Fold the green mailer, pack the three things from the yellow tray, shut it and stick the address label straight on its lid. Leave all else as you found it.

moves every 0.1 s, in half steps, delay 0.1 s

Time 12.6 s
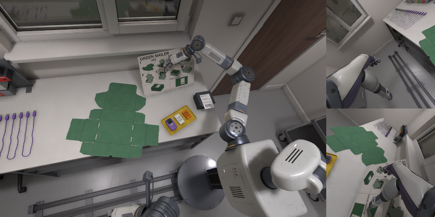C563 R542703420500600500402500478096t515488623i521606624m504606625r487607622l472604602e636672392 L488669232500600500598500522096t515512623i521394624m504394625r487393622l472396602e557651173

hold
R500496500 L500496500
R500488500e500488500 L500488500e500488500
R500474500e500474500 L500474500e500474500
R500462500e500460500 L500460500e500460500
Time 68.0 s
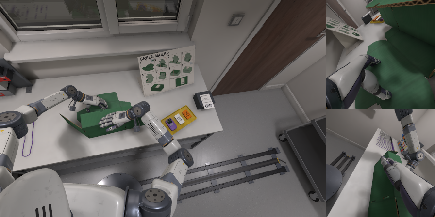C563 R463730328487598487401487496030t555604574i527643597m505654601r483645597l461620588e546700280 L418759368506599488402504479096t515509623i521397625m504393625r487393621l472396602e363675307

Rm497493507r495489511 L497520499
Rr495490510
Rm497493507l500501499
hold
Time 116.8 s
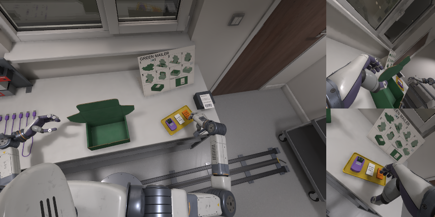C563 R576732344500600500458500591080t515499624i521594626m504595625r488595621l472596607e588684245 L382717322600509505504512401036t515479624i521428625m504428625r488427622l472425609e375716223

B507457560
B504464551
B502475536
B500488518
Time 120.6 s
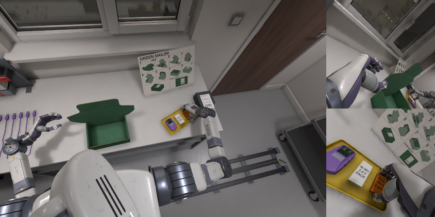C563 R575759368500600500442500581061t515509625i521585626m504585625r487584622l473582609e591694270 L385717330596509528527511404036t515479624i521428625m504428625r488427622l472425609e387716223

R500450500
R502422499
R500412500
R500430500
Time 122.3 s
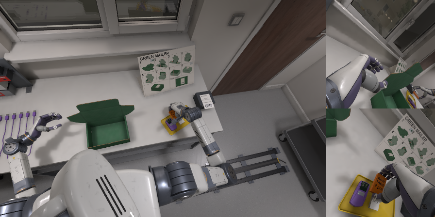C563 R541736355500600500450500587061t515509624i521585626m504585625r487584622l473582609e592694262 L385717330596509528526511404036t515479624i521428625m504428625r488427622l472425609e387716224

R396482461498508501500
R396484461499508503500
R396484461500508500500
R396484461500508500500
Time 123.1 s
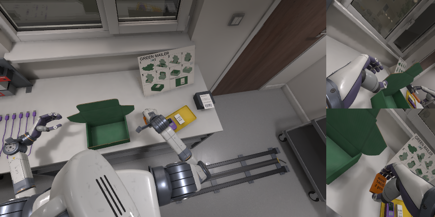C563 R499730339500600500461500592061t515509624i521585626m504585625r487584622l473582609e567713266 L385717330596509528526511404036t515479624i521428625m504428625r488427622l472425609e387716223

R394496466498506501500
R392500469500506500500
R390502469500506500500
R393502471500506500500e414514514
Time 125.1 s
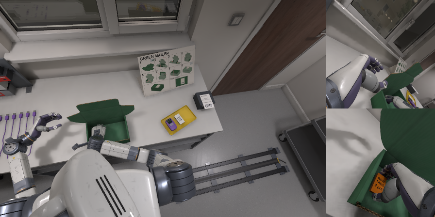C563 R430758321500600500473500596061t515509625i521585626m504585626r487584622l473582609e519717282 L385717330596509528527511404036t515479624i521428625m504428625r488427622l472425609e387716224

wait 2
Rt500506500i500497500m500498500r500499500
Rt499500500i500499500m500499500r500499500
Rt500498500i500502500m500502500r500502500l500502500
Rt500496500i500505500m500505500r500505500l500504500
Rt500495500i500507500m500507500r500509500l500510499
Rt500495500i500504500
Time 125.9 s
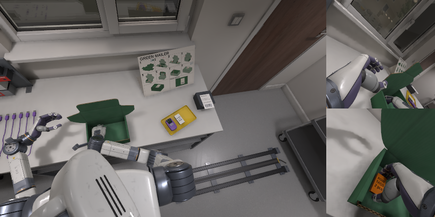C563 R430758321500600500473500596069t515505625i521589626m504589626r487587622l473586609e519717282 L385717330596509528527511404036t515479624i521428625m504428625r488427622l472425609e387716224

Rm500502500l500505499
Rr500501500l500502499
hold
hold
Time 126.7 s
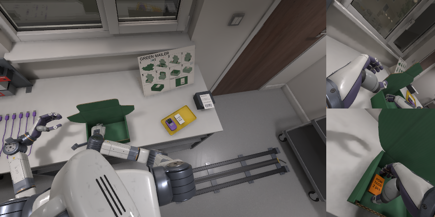C563 R430753321500600500473500596076t515501625i521592626m504592626r487593622l473590609e519717282 L385717330596509528527511404036t515479624i521428625m504428625r488427622l472425609e387716224

R525400498e499492523
R555424507500498500500
R586452517500496500500
R604478522499496498500
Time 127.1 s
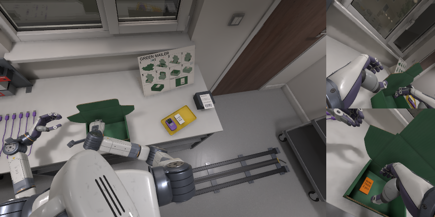C563 R438732321499600500472500596076t515501625i521592626m504592626r487593622l473590609e523716287 L385717330596509528527511404036t515479624i521428625m504428625r488427622l472425609e387716224

R611492524499494498500
R611498524e614490501
R610496524500494500500e616482501
R610498524e616476494
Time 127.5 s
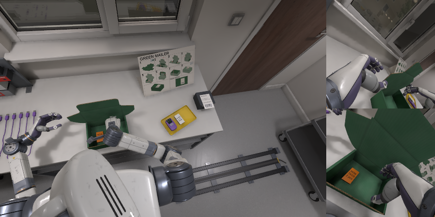C563 R457730325500600500469500595076t515501625i521592626m504592626r487593622l473590609e540715287 L385717330596509528527511404036t515479624i521428625m504428625r488427622l472425609e387716224

R611496524500496500500
R612496525500494500500
R612498525500494500500
R610500526499494498500
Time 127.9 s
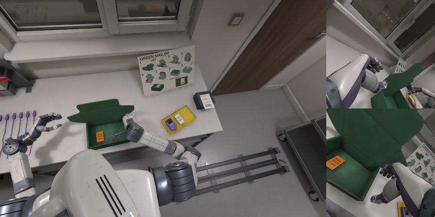C563 R479729330500600500466500594076t515501625i521592626m504592626r487593622l473590609e564709285 L385717330596509528527511404036t515479624i521428625m504428625r488427622l472425609e387716224

R609504529499494498500
R608506531500492500500e612410477
R608508533500492500500
R609508535500490500500
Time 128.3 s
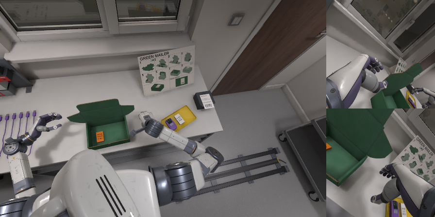C563 R504730337500600500460500592076t515501625i521592626m504592626r487593622l473590609e592689279 L385717330596509528527511404036t515479624i521428625m504428625r488427622l472425609e387716224

R607512536500490500500
R606516538500490500500
R606518540500488500500
R606516540500488500500
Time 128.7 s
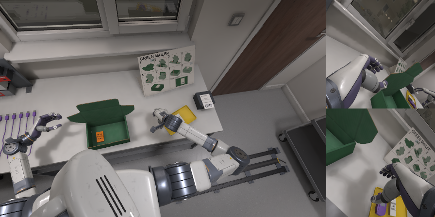C563 R526732344500600499454501589076t515501625i521592626m504592626r487593622l473590609e606667276 L385717330596509528527511404036t515479624i521428625m504428625r488427622l472425609e387716224

R605516541500488500500
R602516539500488500500
R605518541500488500500
R606516540501490502500
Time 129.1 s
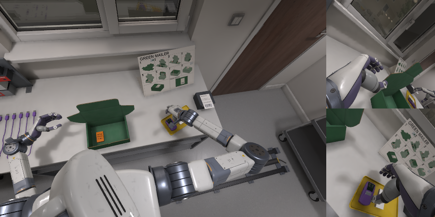C563 R547736352500600499446501584076t515501625i521592626m504592626r487593622l473590609e610651277 L385717330596509528527511404036t515479624i521428625m504428625r488427622l472425609e387716224

R585512533503492501500
R544506517
hold
hold
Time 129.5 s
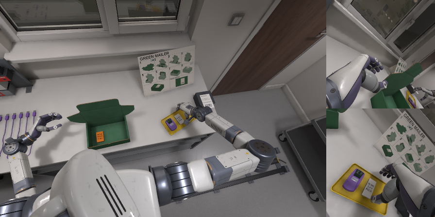C563 R561738358500600500442500582076t515501625i521592626m504592626r487593622l473590609e611647278 L385717330596509528527511404036t515479624i521428625m504428625r488427622l472425609e387716224

hold
hold
hold
R498538501t500494500i500506500m500506500r500506500l499509496
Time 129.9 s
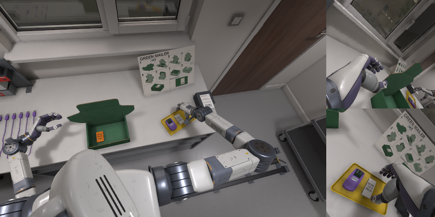C563 R560738358500600500442500582076t515501625i521592626m504592626r487593622l473590609e611648278 L385717330596509528527511404036t515479624i521428625m504428625r488427622l472425609e387716224

R496576499
R496592499l499507497
R498576501
R500556500
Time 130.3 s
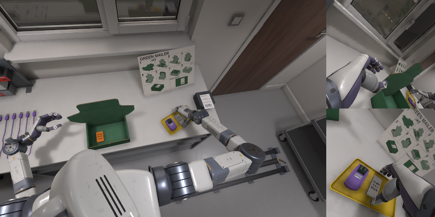C563 R560753358500600500442500582088t515495625i521598626m504598626r487599622l473596607e608662277 L385717330596509528526511404036t515479624i521428625m504428625r488427622l472425609e387716224

R500538500
R500518500l499503499
hold
hold
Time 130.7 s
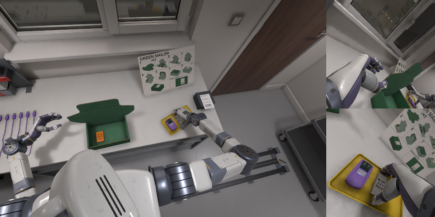C563 R560758358500600500442500582088t515495625i521598626m504598626r487599622l473597606e606666277 L385717330596509528526511404036t515479624i521428625m504428625r488427622l472425609e387716224

R500500500
hold
Rt500510500i500489500m500489500r500488500l500490504
hold
Rt500509499i500491499m500489499r500489500l500490503
Rt500498500i500502500m500500499r500496500l500496501
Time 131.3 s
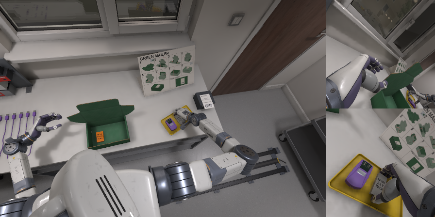C563 R560758358500600500442500582073t515502625i521589626m504590626r487589622l472591609e606666277 L385717330596509528527511404036t515479624i521428625m504428625r488427622l472425609e387716224

Rt500503501i500501500m500501500r501500500l500499500
Rt500510501i500498500
Rt500512500i500495500m500498500r500499500
Rt500509500r500498500
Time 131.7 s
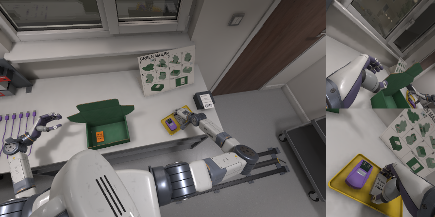C563 R560758358500600500442500582073t516502625i521589626m504590625r488588622l472587609e606666277 L385717330596509528526511404036t515479624i521428625m504428625r488427622l472425609e387716224

Rt500509500i500494500m500495499l500499500
Rt499510500i500493500m500494499l500498500
Rm500495500
Rt499511500
Rt500512500i499495500
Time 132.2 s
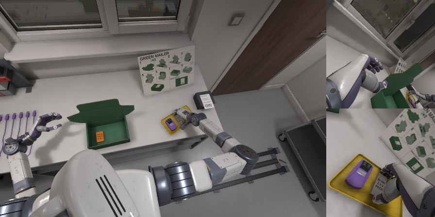C563 R560758358500600500442500582071t515502625i521588625m504588625r487588622l472585609e606666277 L385717330596509528527511404036t515479624i521428625m504428625r488427622l472425609e387716224

hold
R500482500
R500450500
R500422500
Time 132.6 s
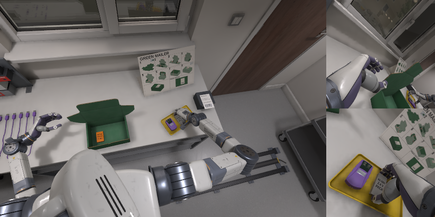C563 R560756358500600500442500582071t515503624i521588625m504589625r487588622l472585609e607663277 L385717330596509528527511404036t515479624i521428625m504428625r488427622l472425609e387716224

R500412500
R499432498
R500464500
hold
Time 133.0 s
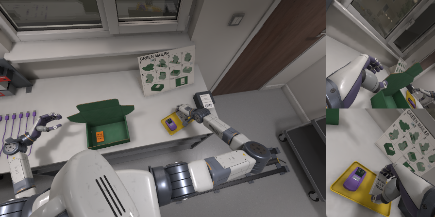C563 R560741357500600500442500582071t515503624i521588625m504589625r487588622l472585609e610651278 L385717329596509528527511404036t515479624i521428625m504428625r488427622l472425609e387716224

hold
hold
R458492482498504501500
R417484467498510501500
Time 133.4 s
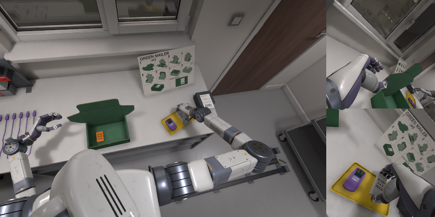C563 R560741358500600500442500582071t515503624i521588625m504589625r487588622l472585609e610651278 L385717330596509528527511404036t515479624i521428625m504428625r488427622l472425609e387716224

R394478460500512500500
R394476460502512499500
R394476462500512500500
R396478461500512500500
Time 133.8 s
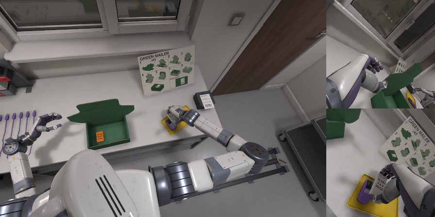C563 R539736349500600500449500586071t515503624i521588625m504589625r487588622l472585609e608661276 L385717330596509528526511404036t515479624i521428625m504428625r488427622l472425609e387716224

R394478462500512500500
R394476462500512500500
R392480462500510500500
R392482462500510500500
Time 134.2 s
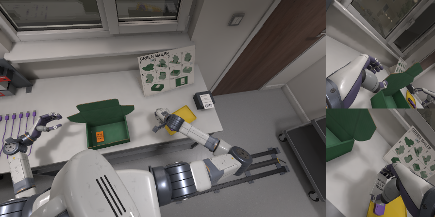C563 R518732341500600500456500590071t515503624i521588625m504589625r487588622l472585609e598682277 L385717330596509528526511404036t515479624i521428625m504428625r488427622l472425609e387716224

R391488465500510500500
R392492467500510500500
R389496470500508500500
R389498472500506500500
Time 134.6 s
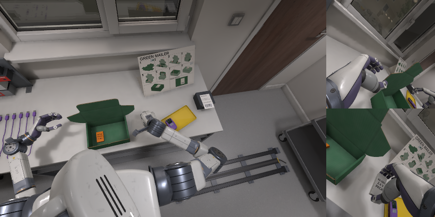C563 R499729335500600500462500593071t515503624i521588625m504589625r487588622l472585609e584698281 L385717330596509528526511404036t515479624i521428625m504428625r488427622l472425609e387716224

R388502475500506500500
R388504475499506498500e379550524
R389504476500506500500e381540521
R389504478500506500500e385530516
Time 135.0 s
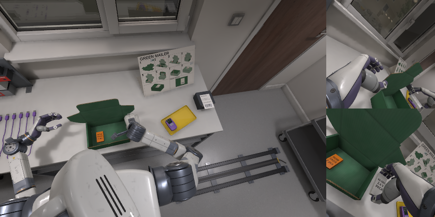C563 R473730329500600500467500594071t515503624i521588625m504589625r487588622l472585609e553713286 L385717330596509528526511404036t515479624i521428625m504428625r488427622l472425609e387716224

R389506476500506500500e384522507
R390508476500506500500e389514504
R403524480500506500500
R420544487
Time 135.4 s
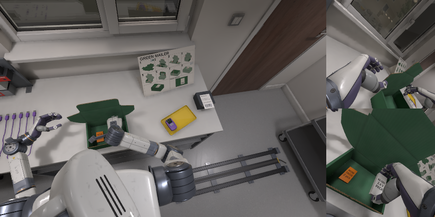C563 R451731324500600500471500596071t515503624i521588625m504589625r487588622l472585609e531716287 L385717330596509528526511404036t515479624i521428625m504428625r488427622l472425609e387716224

R453568497
R482584502t499511500i501495500
R500592506e520506483
R502586506e517504488
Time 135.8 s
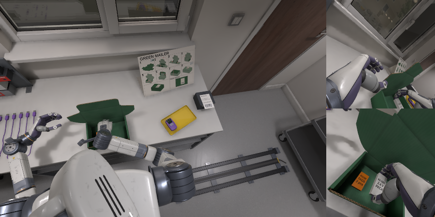C563 R442745324501600500472500596071t515503624i521588625m504589625r487588622l472585609e529718283 L385717330596509528527511404036t515479624i521428625m504428625r488427622l472425609e387716224

R500566506e512502492
R499542503e506502492
R500520500e503502495
R502508499e501502497
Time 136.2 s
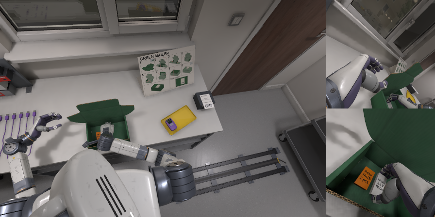C563 R442757324500600500472500596071t515503624i522588625m504589625r487588622l472585609e530718282 L385717330596509528527511404036t515479624i521428625m504428625r488427622l472425609e387716223

Re502500499
hold
hold
R500500500500502500500t500506501i500497501m500498500r500499500
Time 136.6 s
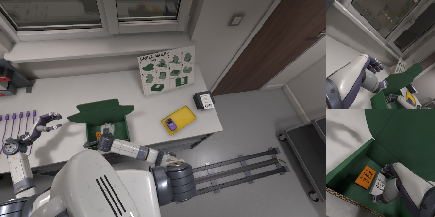C563 R442758324500600500472500596071t515503624i522588625m504589625r487588622l472585609e530718281 L385717330596509528527511404036t515479624i521428625m504428625r488427622l472425609e387716223

Rt499500500i500499500m500499500r500499500
Rt500498500i500502500m500502500r500502500l500502500
Rt500496500i500505500m500505500r500505500
Rt500495500i500508500m500507500r500508500l500510497
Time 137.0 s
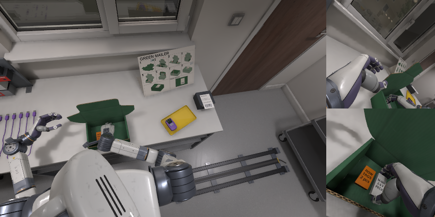C563 R442758324500600500473500596074t515501624i522589625m504589625r487588622l472586609e530718281 L385717330596509528526511404036t515479624i521428625m504428625r488427622l472425609e387716224

Rt500498500
Ri500502500l500507498
Rl500503499
Ri499499500
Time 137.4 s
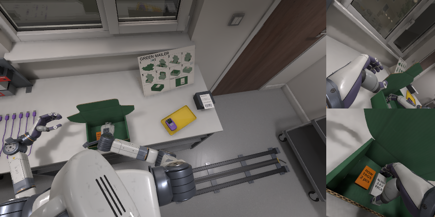C563 R442758324500600500473500596083t515498624i522596626m504596625r487596622l472597606e530718281 L385717330596509528527511404036t515479624i521428625m504428625r488427622l472425609e387716224

hold
R499476498
R501432496
R504396492e490494520
R508384493e486490528
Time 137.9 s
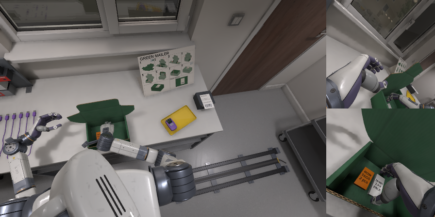C563 R442752324500600500473500596083t515498624i521595625m504596625r487596622l472597606e530718282 L385717330596509528526511404036t515479624i521428625m504428625r488427622l472425609e387716224

R531400498500498500500
R564428508498496501500
R597460518500494500500
R611482522499494498500
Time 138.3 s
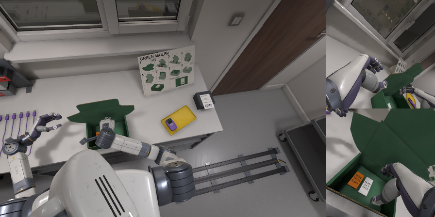C563 R448732324500600500472500596083t515498624i521595625m504596625r487596622l472597606e532716286 L385717330596509528527511404036t515479624i521428625m504428625r488427622l472425609e387716224

R616492524499494498500e616480499
R614496525500494500500e621470495
R616496524500494500500e625460489
R615498522500494500500
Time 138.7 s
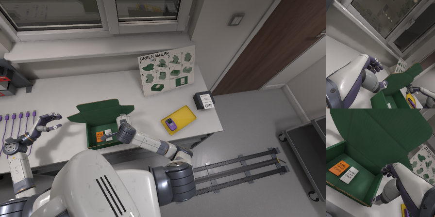C563 R471729329500600500468500595083t515498624i521595625m504596625r487596622l472597606e554713286 L385717330596509528527511404036t515479624i521428625m504428625r488427622l472425609e387716223

R614500525500492500500
R614502525500492500500
R615506527500490500500
R612510525500488500500
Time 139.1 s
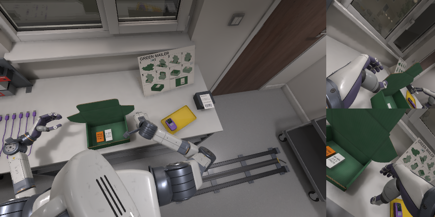C563 R494729334500600500463500593083t515498624i521595625m504596625r487596622l472597606e580701281 L385717330596509528527511404036t515479624i521428625m504428625r488427622l472425609e387716223

R615514527499488498500
R613518527500488500500
R611520528500486500500
R611522528500484500500
